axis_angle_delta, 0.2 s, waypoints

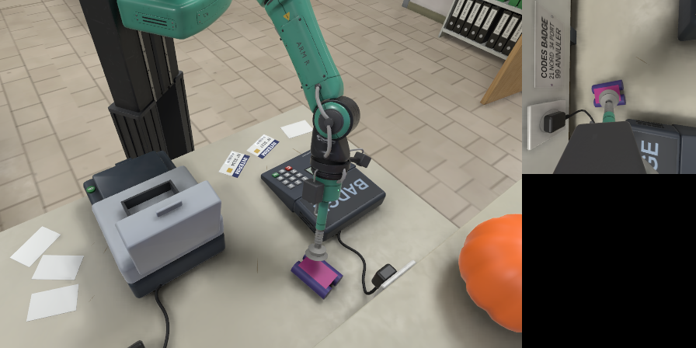R 570 -426 60, 12 -41 -90, -83 46 -32, 40. Camera 564 -784 659, -21 64 -74, 94 34 3

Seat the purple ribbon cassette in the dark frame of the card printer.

position: 0.4 -1.0 -1.2; rotation: 0.12 0.16 0.98 5.6
